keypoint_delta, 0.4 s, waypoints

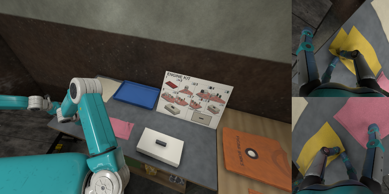R -363 753 492, 16 88 44, -31 47 -82, 3, tips 0 -10 123, 83 0 118, 0 7 124, -83 0 118. L -555 755 569, 16 88 45, 24 -47 85, 8, tips 0 8 122, 83 0 118, 0 -14 121, -83 0 118. Base. Camera 782, 2 72 69, 100 -3 0

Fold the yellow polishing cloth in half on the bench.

R495482489512483530489518469t500482500i513500490m500520499r487500490 L496483489508484526493514473t500518501i514500490m500488502r488500491 B500500500
